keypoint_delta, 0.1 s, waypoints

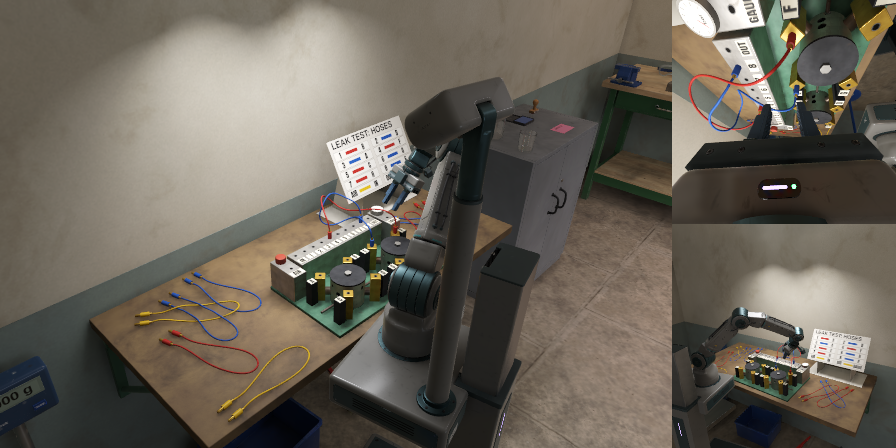R 192 868 1567, -49 84 -22, 62 17 -76, 35. Base. Camera 1094, 1 52 86, 100 -1 0

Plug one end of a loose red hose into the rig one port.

R422500443490491505502509523 B500500500
